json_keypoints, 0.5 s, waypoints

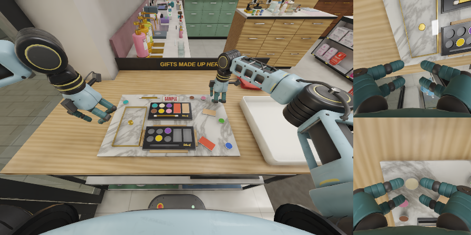R 603 -211 28, 0 0 -100, -100 0 0, 25, tips 19 -21 109, 19 21 109, -19 21 109, -19 -21 109. L 373 262 157, 0 0 -100, -20 -98 0, 26, tips 19 21 109, 19 -21 109, -19 -21 109, -19 21 109. Base. Head 0 52. Camera 129 1 481, 61 0 -79, 0 -100 0
{"right": {"points": [602.4, -210.7, 147.5, 625.6, -211.0, 27.6, 580.2, -210.9, 27.4], "thumb": [18.6, -20.8, 108.8], "index": [18.6, 20.7, 109.0], "middle": [-18.6, 20.7, 108.8], "ring": [-18.6, -21.2, 109.0]}, "left": {"points": [373.1, 261.5, 277.2, 368.7, 239.1, 157.2, 377.9, 284.0, 157.2], "thumb": [18.6, 21.2, 108.9], "index": [18.6, -20.8, 109.1], "middle": [-18.6, -20.8, 109.1], "ring": [-18.6, 21.1, 109.1]}, "base": [0.0, 0.0, 0.000], "head": [-0.001, 0.909]}

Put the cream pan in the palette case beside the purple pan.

{"right": {"points": [604.4, -210.4, 137.7, 621.5, -210.7, 17.6, 585.9, -210.6, 17.8], "thumb": [18.6, -15.8, 108.8], "index": [18.6, 15.8, 109.0], "middle": [-18.6, 15.7, 108.8], "ring": [-18.6, -16.2, 109.0]}, "left": {"points": [373.1, 261.3, 277.2, 368.7, 238.9, 157.2, 377.9, 283.7, 157.2], "thumb": [18.6, 21.1, 108.8], "index": [18.6, -20.7, 109.2], "middle": [-18.6, -20.7, 109.2], "ring": [-18.6, 21.0, 109.2]}}
